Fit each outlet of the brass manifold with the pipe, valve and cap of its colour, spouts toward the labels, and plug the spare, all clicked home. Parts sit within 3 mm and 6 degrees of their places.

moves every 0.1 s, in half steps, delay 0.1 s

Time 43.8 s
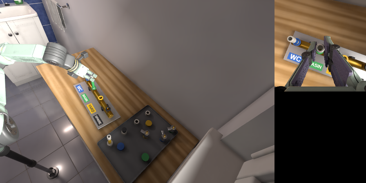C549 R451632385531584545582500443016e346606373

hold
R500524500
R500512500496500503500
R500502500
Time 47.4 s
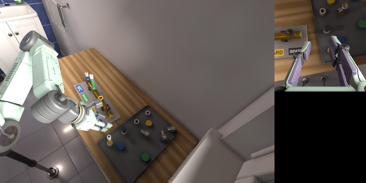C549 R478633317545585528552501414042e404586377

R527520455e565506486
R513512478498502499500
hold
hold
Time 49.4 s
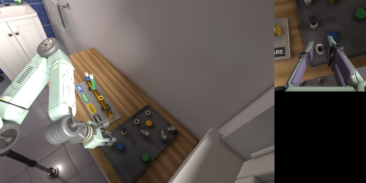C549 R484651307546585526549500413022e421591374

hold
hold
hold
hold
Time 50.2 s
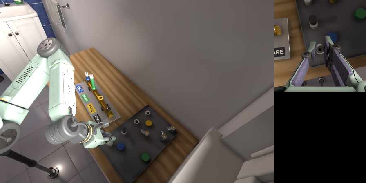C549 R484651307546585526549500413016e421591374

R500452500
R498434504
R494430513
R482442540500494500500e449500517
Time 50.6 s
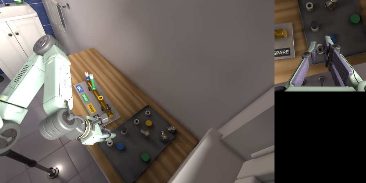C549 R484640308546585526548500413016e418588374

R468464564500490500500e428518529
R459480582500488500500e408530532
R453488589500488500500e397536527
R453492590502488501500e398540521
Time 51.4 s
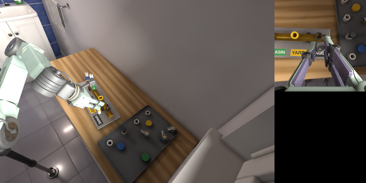C549 R466631342541585533562500422016e380598382

R457492581500488500500
R467494566500490500500
R479496543502494501500
R488498523502496501500
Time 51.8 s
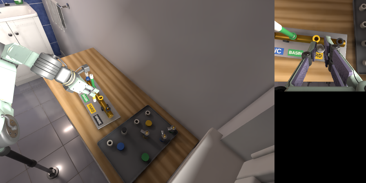C549 R458629358539585535568500427016e360604379

hold
hold
hold
hold
R516502513
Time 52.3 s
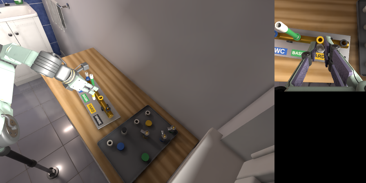C549 R457629360538585537569500427016e358605378

R530502526
R532506530
R525508526501500498500
R516512517
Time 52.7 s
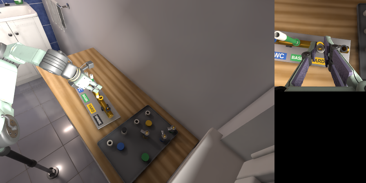C549 R462630364538585536569500427016e361605380

R509514509
R504516502
R500520500
R498526499
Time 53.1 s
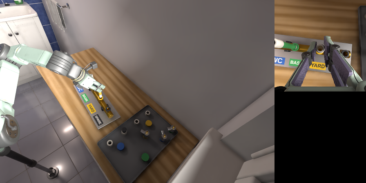C549 R464633367539585537569500427016e362607380

R500530500
R502538501
R502534501499500502500
R500530500
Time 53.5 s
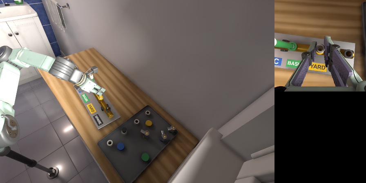C549 R464639367539585537569500427016e361610380

R500538500496500503500
R502540501
hold
hold
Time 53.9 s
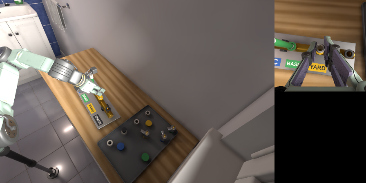C549 R464639367540584537569500428016e360610380

R503524499
R503510499498500504500
R503502499
R501496498
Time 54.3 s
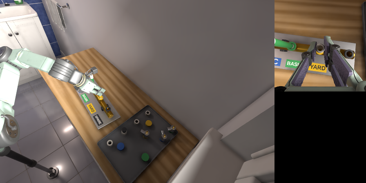C549 R464639367539584537569500428016e361610380

R501494498
hold
hold
R501494498500502500526
hold
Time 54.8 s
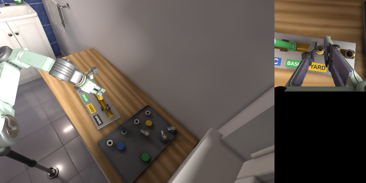C549 R464639367539584537569500428016e361610380

hold
hold
hold
hold
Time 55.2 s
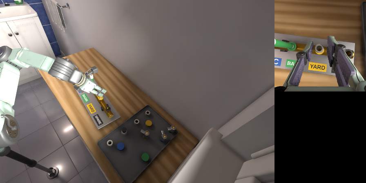C549 R464638366539584537568500427036e361609380

hold
hold
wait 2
R483490485500500500506
R470478467
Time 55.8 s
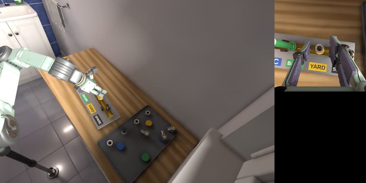C549 R464638366539585537568500427042e361609380

R473470446500512500500
R489472432499528502500
R527488428498548504500
R563504428496564503500e562532524
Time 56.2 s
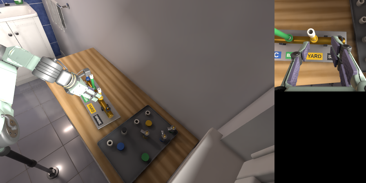C549 R460632354543585531557501418048e359607379

R582512434496568503500e580538527
R585512437499570502500e585536522
R585510442499570502500e590532516
R586510449499568502500e592536513
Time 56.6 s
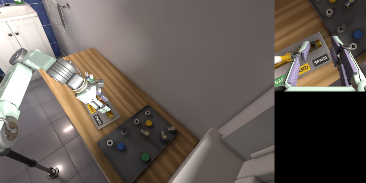C549 R477635340550586505510501400048e375614384

R589510455499568502500
R591512461500568500500
R594510464500570500500
R595510471502570501500
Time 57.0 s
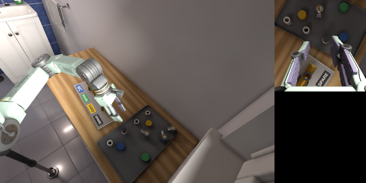C549 R497637330545587480460500408048e396620386

R598510475502570501500
R598510478502568501500
R597510481503566499500
R598510482503568499500
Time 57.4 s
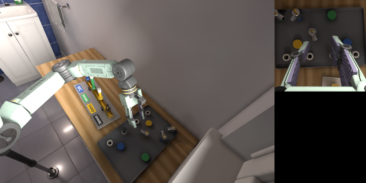C549 R518639325527588462419499441048e421622380

R597512481503562499500
R597516479504558497500
R592522477504546497500
R584524475504534497500
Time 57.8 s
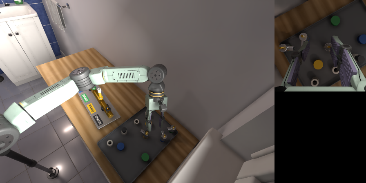C549 R539642321507589454402499483048e447619365

R567522478504520497500
R547516486503510499500
R525508495503504499500
R509504500
